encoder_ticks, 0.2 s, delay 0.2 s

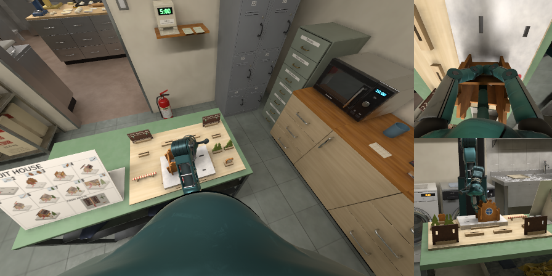R joints -17 9 122 -16 -89 -154, 469 92 98, 10 9 -99, -97 23 -8, 3, tips 0 -7 151, 6 3 151, -13 8 153. Torso joints 693. Base. Camera 103 -1 759, 59 -1 -81, -2 -100 0
1860,2153,3434,1864,1039,298,3,0,-7,151,6,3,151,-13,8,153,693,0,0,2048

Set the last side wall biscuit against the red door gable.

1864,2191,3394,1868,993,291,0,0,0,147,-4,-2,146,0,0,146,693,0,0,2048
